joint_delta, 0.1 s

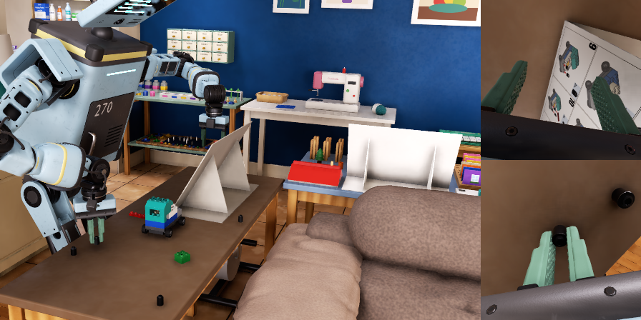R joints 58 72 -90 137 41 -71 -59, 224 -293 30, 0 0 -100, -73 -68 0, 14. L joints 89 88 -90 131 77 -76 -45, 311 399 158, 0 0 -100, 100 1 0, 70. Torso joints 465. Base. Camera 1010 -1412 655, -29 92 -28, 95 32 4

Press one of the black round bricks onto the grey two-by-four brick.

R572470500500564460457486 L501500501500501499499500 B500500500
